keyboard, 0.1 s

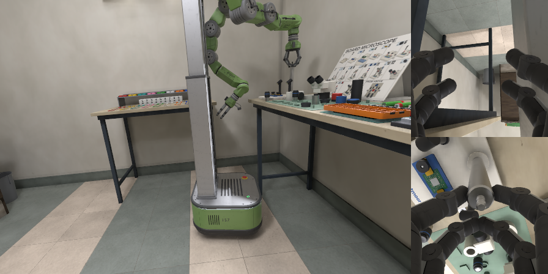R 590 -88 1354, 0 100 1, 95 0 -30, 18, tips 18 -16 145, 18 18 146, -18 4 146, -18 -6 145. L 94 213 1411, -66 74 15, -21 0 -98, 50, tips 18 33 147, 18 -33 147, -18 -33 147, -18 33 147. Base. Camera 943, -2 26 97, 100 8 0

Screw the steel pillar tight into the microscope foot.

R> f1 w1 x15
